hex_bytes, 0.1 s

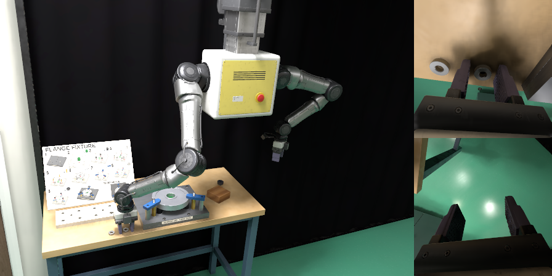R 450 769 1741, 0 100 0, 44 0 90, 66. L -295 944 1252, 0 100 0, 92 0 40, 40. Base. Camera 945, 2 37 93, 100 -7 0

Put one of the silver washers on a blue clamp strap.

8008008008008008004D7800800800800800800FFF800800800
